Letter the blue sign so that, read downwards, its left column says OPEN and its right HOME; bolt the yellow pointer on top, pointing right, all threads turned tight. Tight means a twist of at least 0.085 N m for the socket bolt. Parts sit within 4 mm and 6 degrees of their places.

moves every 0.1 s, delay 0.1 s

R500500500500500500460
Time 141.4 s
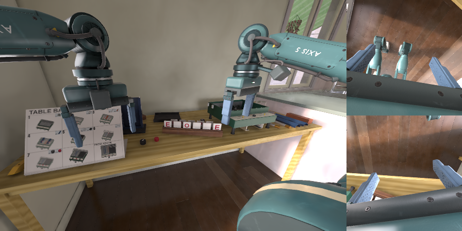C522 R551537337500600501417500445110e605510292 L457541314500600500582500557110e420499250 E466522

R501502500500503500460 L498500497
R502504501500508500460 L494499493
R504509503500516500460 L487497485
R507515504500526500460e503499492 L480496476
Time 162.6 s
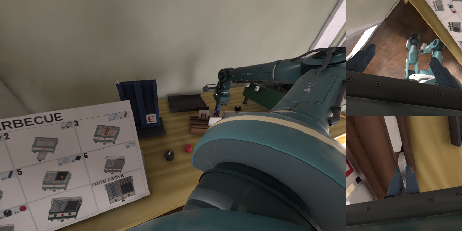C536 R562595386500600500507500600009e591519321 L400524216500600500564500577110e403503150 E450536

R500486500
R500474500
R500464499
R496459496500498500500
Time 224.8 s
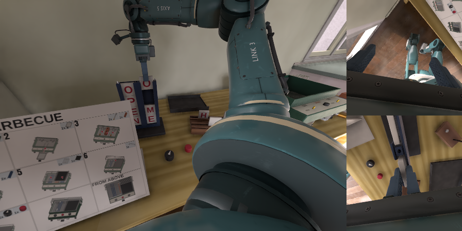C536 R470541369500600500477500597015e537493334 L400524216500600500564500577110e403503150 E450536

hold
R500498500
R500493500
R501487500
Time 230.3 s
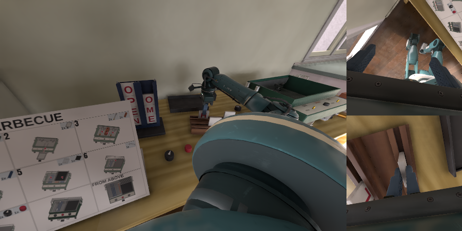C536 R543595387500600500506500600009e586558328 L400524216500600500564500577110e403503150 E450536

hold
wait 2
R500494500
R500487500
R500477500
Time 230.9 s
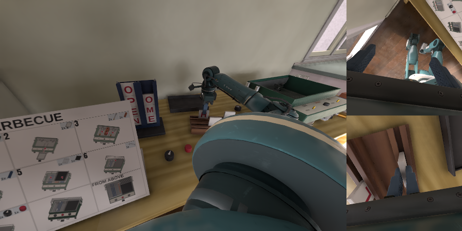C536 R543593387500600500506500600009e586558328 L400524216500600500564500577110e403503150 E450536

R499471501
R495472503500499500500
R490475506500498500500
R481472508500497500500
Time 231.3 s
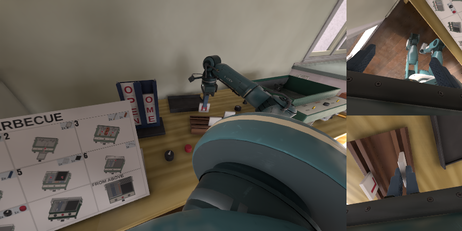C536 R541582388500600500505500600009e584554331 L400524216500600500564500577110e403503150 E450536

R472467508500497500500
R466464506500496500500
R464463503500496500500
R464463500500496500500
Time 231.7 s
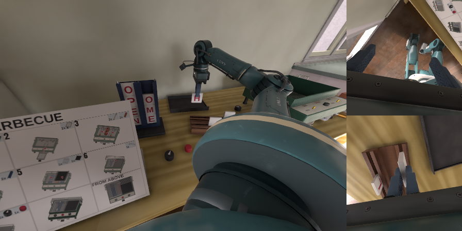C536 R528567391500600500499500600009e578539337 L400524216500600500564500577110e403503150 E450536

R463464499500496501500
R463465497500496501500e473469508
R462465495500496500500e470469506
R462466493500496500500e470465501
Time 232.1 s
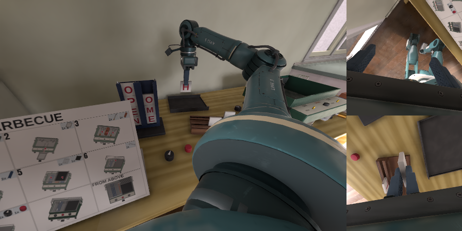C536 R512551390500600499493501600009e567523341 L400524216500600500564500577110e403503150 E450536

R462466491500496500500e469461496
R462466489500496500500e468464494
R461467488501496501500e467467492
R461470486500496501500e466472492
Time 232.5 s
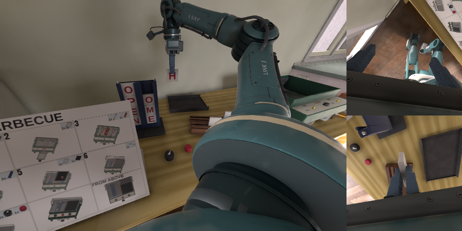C536 R495536385500600499487501599009e553507341 L400524216500600500564500577110e403503150 E450536

R461471483500496500500e466478493
R461476480500496500500
R463483477500496500500
R471494478500496500500
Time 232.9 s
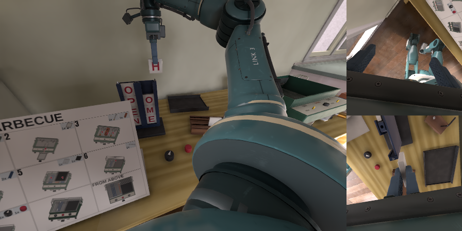C536 R478525377500600500481500598009e538496337 L400524216500600500564500577110e403503150 E450536

R480505481
R489512487500498501500
R496512493
R499507497
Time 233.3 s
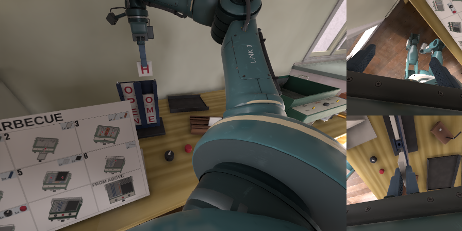C536 R470528369500600500477500597009e534494336 L400524216500600500564500577110e403503150 E450536

hold
hold
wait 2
R501505500
R501510500
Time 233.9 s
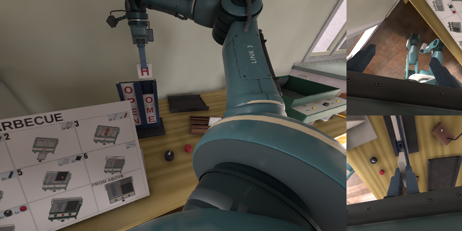C536 R470529369500600500477500597009e535495336 L400524216500600500564500577110e403503150 E450536

R501514500
R501516500
R500516500
R500516500
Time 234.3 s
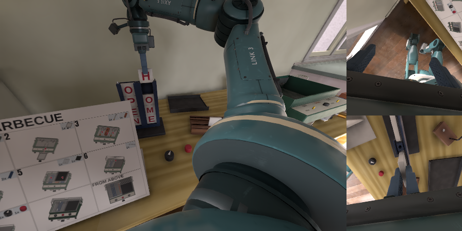C536 R470534369500600500477500597009e537497337 L400524216500600500564500577110e403503150 E450536

R500514500
R500511499e502507504
R500506500
R500502500
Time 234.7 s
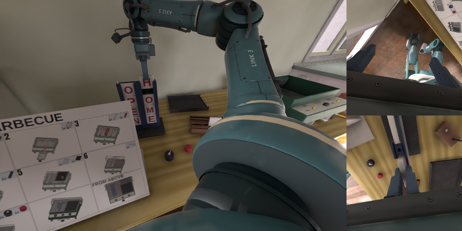C536 R470540369500600500477500597009e538499339 L400524216500600500563500577110e403503150 E450536

hold
hold
R500500500500500500517
hold
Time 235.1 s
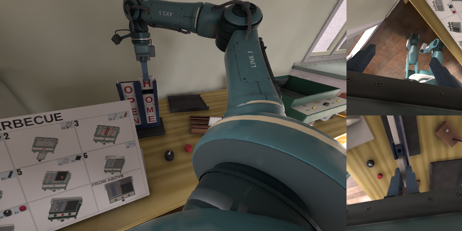C536 R470541369500600500477500597009e539499339 L400524216500600500564500577110e403503150 E450536

hold
hold
R500499500
R500494500
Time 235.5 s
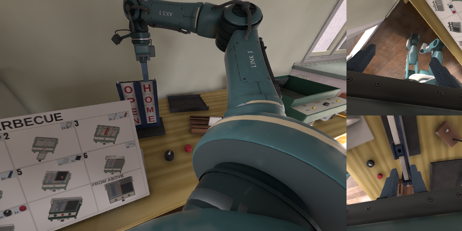C536 R470541369500600500477500597026e539499339 L400524216500600500564500577110e403503150 E450536

R501488499
R503484494
R507482486
R513483474
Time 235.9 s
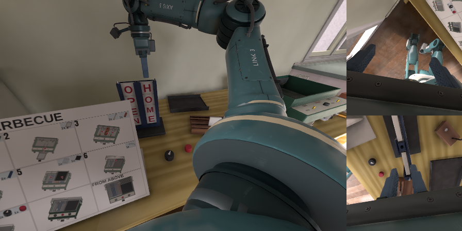C536 R471535367500600500477500597026e539498338 L400524216500600500564500577110e403503150 E450536

R519485464
R521488459
R522490457
R523491456
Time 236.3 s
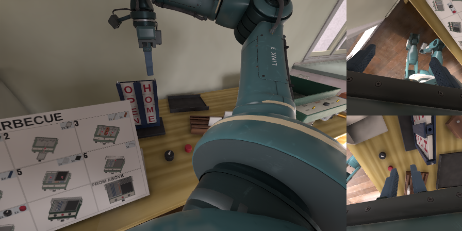C536 R480529351499600500477500597026e549495334 L400524216500600500564500577110e403503150 E450536

R523491456499499499500
R521491460e521497488
R517492466
R513494475
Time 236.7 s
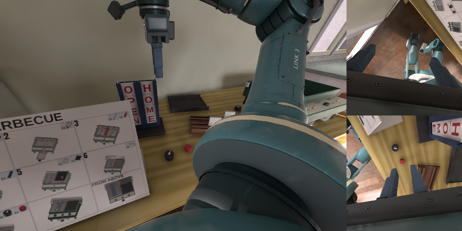C536 R489525334500600500477500597026e560495330 L400524216500600500564500577110e403503150 E450536

R508496485
R503498494
R501499498
hold
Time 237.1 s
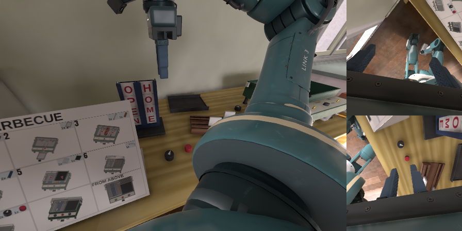C536 R492524328500600500477500597026e563494328 L400524216500600500564500577110e403503150 E450536

hold
hold
B499496496
B497489488
B495481480
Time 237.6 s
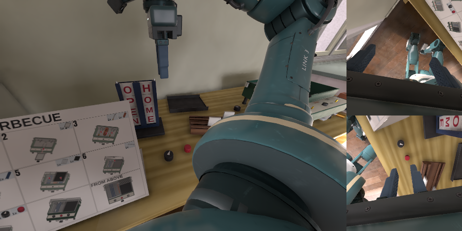C536 R492524328501600500477500597026e563494328 L400524216500600500564500577110e403503150 E450536

R501501501500500501500 B494475474
B493471470
B492469468
B492469468
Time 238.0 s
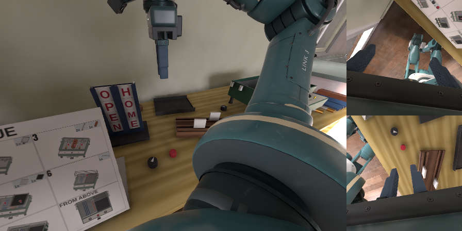C536 R492524328500600500477500597026e561495327 L400524216500600500564500577110e402503148 E450536

B492472471
B494477476
B496484483
B498492491
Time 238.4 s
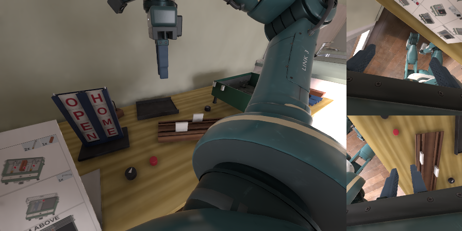C536 R492524328500600500477500597026e562495327 L400524216500600499564500577110e402503149 E450536

hold
hold
hold
hold
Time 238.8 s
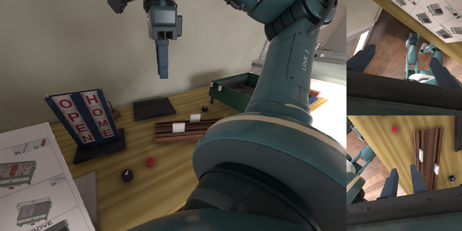C536 R492524328500600500477500597026e564495328 L400524216500600500564500577110e403503150 E450536

hold
E508500
E530500
E562500
E595500
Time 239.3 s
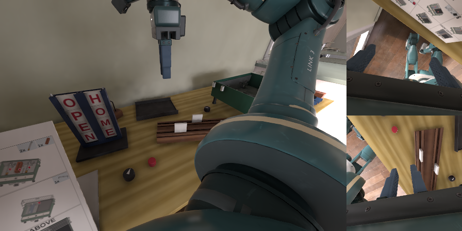C536 R496524328500600500480500598026e567495325 L399524220500600500566500575110e400503154 E452536

E620500
E633500
E632500
E616500
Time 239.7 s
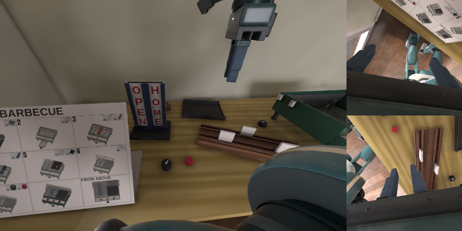C536 R542524319500600500526500596026e604495285 L407524266500600500593500537110e378503206 E479536

E588500
E552500
hold
hold
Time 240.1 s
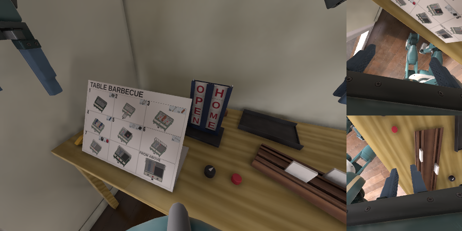C536 R576524293500600500564500577026e619495236 L431524301500600500600500495110e380503259 E503536

hold
hold
hold
hold
L498503502499496500460
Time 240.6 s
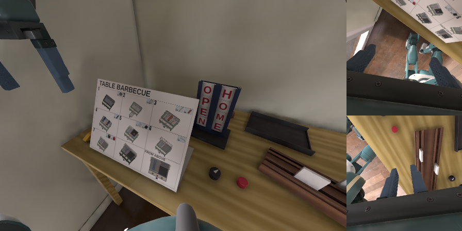C536 R578524291500600500566500575026e619495233 L434524303500600500600500492110e381503263 E505536

L495508504497491500460
L491515508495483500460
L488520511493475499460
L485526515491468497460e494511500
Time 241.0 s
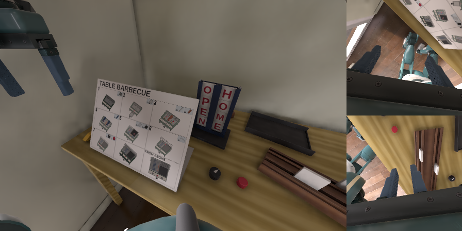C536 R578524291500600500566500575026e619495233 L431529305500600494599500511086e380505263 E505536

L482531518490463496460
L482533519491460495462
L482533521491459493500
L482532522492459492500e489521495
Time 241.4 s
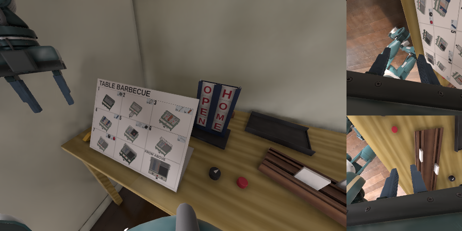C536 R578524291500600500566500575026e619495233 L423542313514597483577500563050e377512264 E505536

L483532523493459491500e488525492
L483532523496460489500e487530489
L482532524497460489500e487533486
L482531526499459488500e488533483
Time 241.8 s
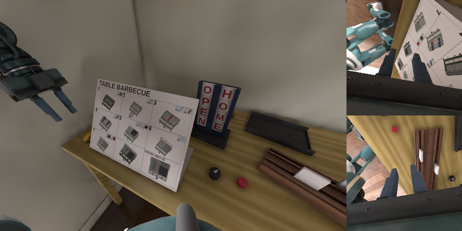C536 R578524291500600500566500575026e619495233 L415557323538592490526500597034e372523261 E505536

L482531527500459488500
L481532527502459488500
L480532527504460489500
L479532527506460490500
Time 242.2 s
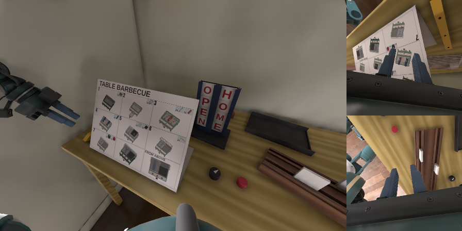C536 R578524291500600500566500575026e619495233 L407571334551584519464500593034e367537253 E505536

L479531526507460491500
L482528521507465493500
L487524516507472495500
L492517511506481496500
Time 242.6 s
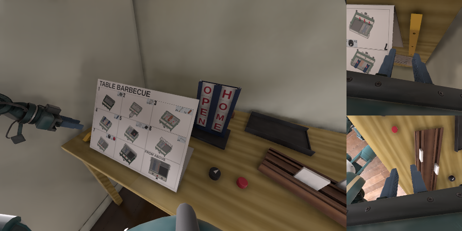C536 R578524291500600500566500575026e619495233 L398584344540574553420500560034e366546242 E505536

L496511506504488498500
L499505502
L500501500
L500500500500500500500
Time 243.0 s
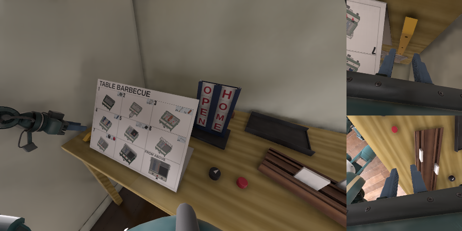C536 R578524291500600500566500575026e619495233 L397589347533571562412500547034e366549239 E505536

hold
L500501500
L501505502
L503510504
L505517507
L506522510
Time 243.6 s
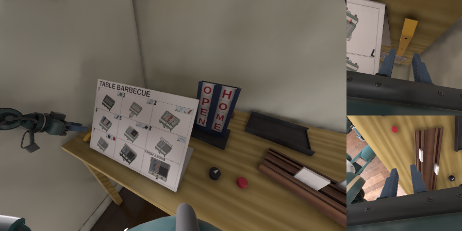C536 R578524291500600500566500575026e619495233 L397591348533571562412500547034e366548240 E505536

L506523512500499500500
L506521512
L507518511
L506515510
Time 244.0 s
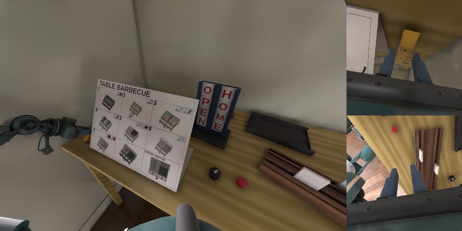C536 R578524291500600500566500575026e619495233 L400600352533571563411500546034e366544247 E505536

L505510508e502498513
L504508506e502500510
L502504504e501500506
Le500500502
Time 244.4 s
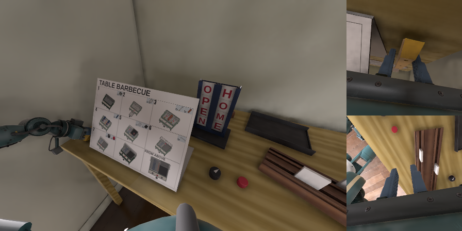C536 R578523291500600500566500575026e619494233 L402605356533571563411500546034e367541253 E505536

L500500500
L500501500500500500466
L500500500
hold
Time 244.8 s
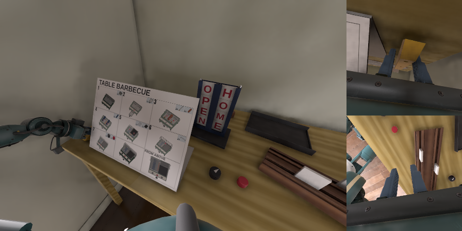C536 R578523291500600500566500575026e619494233 L402605356533571563411500546034e367541253 E505536

hold
hold
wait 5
L499500500
hold
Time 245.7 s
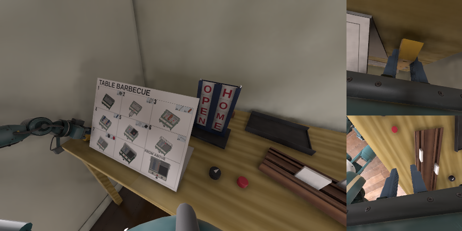C536 R578523291500600500566500575026e619494233 L402605356533571563411500546023e367541253 E505536

hold
hold
L500494500
L500486500
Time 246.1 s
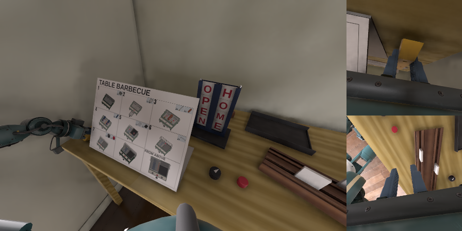C536 R578523291500600500566500575026e619494233 L402605356533571563411500546023e367541253 E505536

L500478499
L499471499
L498461498
L497452497
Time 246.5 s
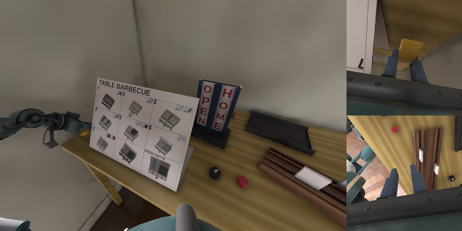C536 R578523291500600500566500575026e619494233 L402594356532571563411500546023e367542250 E505536

L497447497
L497445498
L497445498
L497446497
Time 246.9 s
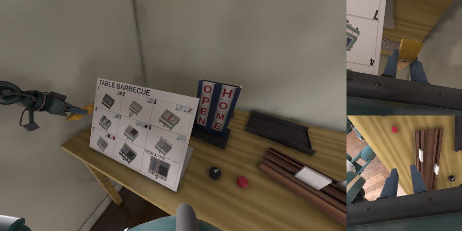C536 R578523291500600500566500575026e619494233 L400571355533571563411500546023e366542248 E505536

L497446497
L497446497
L499446498
L501447498
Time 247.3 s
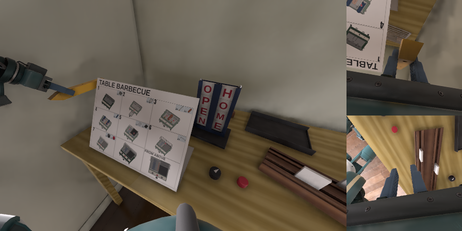C536 R578523291500600500566500575026e619494233 L399547354533571563411500546023e367537251 E505536

L509452498500495500500
L519460499500488500500
L528473501500479500500
L535484503500472500500
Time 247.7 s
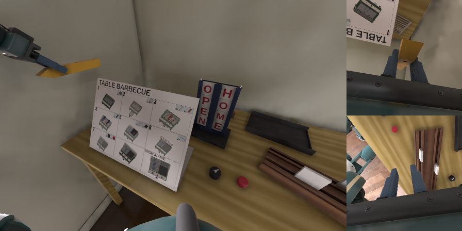C536 R578523291500600500566500575026e619494233 L404527353524571566406500535023e369530257 E505536

L541491503501469499500
L544495502501469499500
L545496501501468499500e531458532
L546496500500468499500e542451533
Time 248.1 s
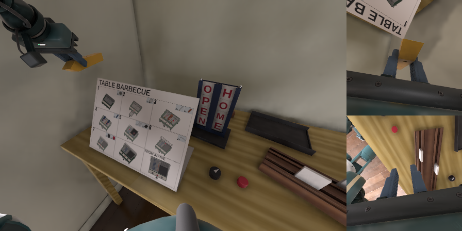C536 R578523291500600500566500575026e619494233 L422524354492571570401499489023e376518267 E505536

L547496499500468499500e552452534
L546496499500468499500e561459534
L547497499500468499500e570462529
L548497498500469499500e578463520
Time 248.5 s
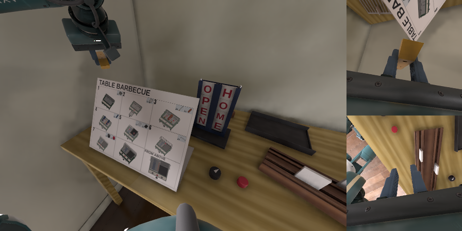C536 R578523291500600500566500575026e619494233 L442522354460571558418500443023e398498282 E505536

L548496496501469500500e584467511
L547496496501469500500e587478507
L544496497501471500500e580495509
L540497497500476500500e568509511
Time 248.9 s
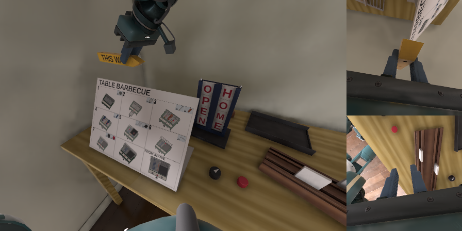C536 R578523291500600500566500575026e618494233 L462520353437571533453500412023e434485288 E505536

L528499498500483500500e551510506
L517499499501490500500e535504500
L508498499501495500500e518501497
Le506500499
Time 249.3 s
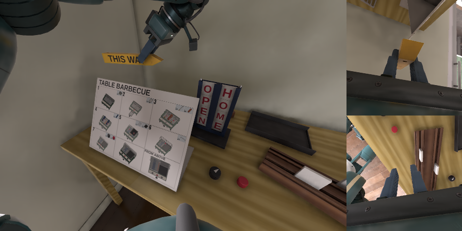C536 R578523291500600500566500575026e618494233 L474519352431571518475500403023e457488291 E505536

hold
hold
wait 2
B500499498
B501494493
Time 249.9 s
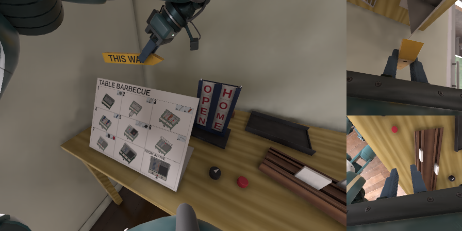C536 R578523291500600500566500575026e619494233 L474519352431571518476500403023e458488291 E505536

B503488486
B504481479
B505475473
B505471467
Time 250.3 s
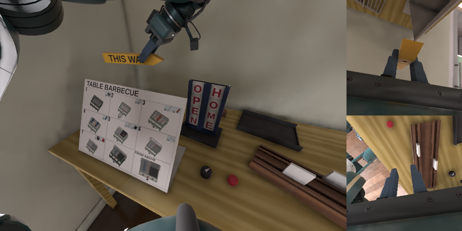C536 R578523291500600500566500575026e617494234 L474519352432571518476500403023e456488290 E505536

B506468464
B506466462
L500500500 B506466461
B506467461
